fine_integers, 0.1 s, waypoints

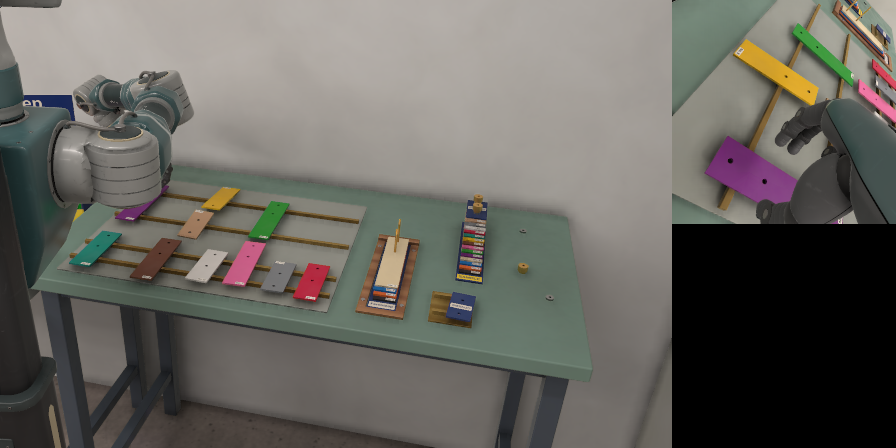R 627 -34 54, -1 0 -100, -19 -98 0, 54, tips 15 13 124, 24 81 126, 6 81 126, -10 40 66, -22 39 59. Base. Camera -862 -474 768, 88 0 -48, 2 -100 4
62696,-3436,5396,31257,-3065,-94,5360,1500,1251,12420,2368,8079,12550,616,8142,12571,-968,4039,6571,-2158,3931,5911,0,0,0

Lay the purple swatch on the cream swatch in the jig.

62862,-3247,5349,31276,-3043,-29,5330,1431,1163,12421,2365,8096,12551,613,8148,12569,-969,4040,6550,-2139,3932,5915,-8,-99,-6
